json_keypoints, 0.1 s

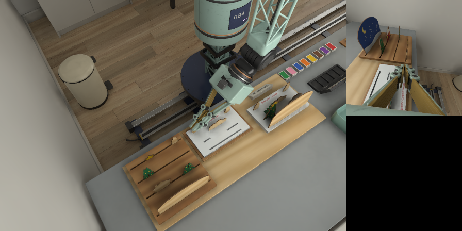R 499 -512 76, 0 -73 -69, -100 0 0, 2. Camera 895 -783 965, -47 21 -86, 54 84 -8
{"arm": {"points": [499.8, -424.5, 158.4, 510.3, -511.7, 75.9, 488.6, -511.6, 75.9]}}

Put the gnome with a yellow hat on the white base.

{"arm": {"points": [499.6, -424.6, 155.1, 509.5, -511.6, 72.5, 489.5, -511.6, 72.5]}}
